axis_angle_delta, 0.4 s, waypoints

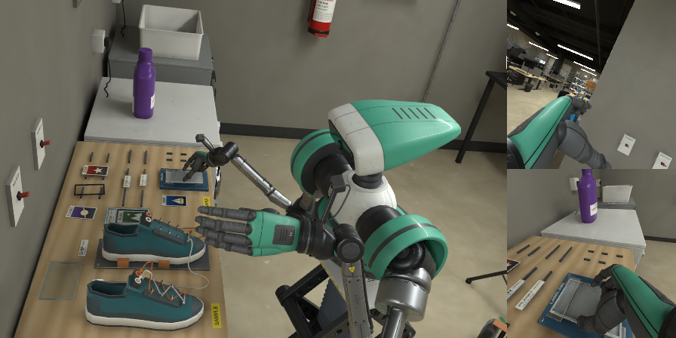R 319 -639 36, 59 -9 -80, -22 -97 -6, 40, tips 15 9 125, 15 84 125, 6 45 63, -10 42 56, -22 42 51. L 495 192 510, 54 -80 -28, -82 -42 -39, 96, tips 15 12 123, 21 -106 124, 4 -106 125, -13 -107 122, -28 -104 102. Base. Camera 782 865 1062, -37 -77 -53, -93 35 15

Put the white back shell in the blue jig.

right position: -0.1 -0.2 -0.3; rotation: -0.99 0.13 0.02 2.5; gripper: 2.5; thumb: 0.0 1.3 -0.1; index: 0.2 -1.3 -0.1; middle: 0.0 0.0 0.0; ring: 0.0 0.0 0.0; little: 0.0 0.0 0.0
left position: 0.0 0.0 0.0
base: 0.0 0.0 0.0
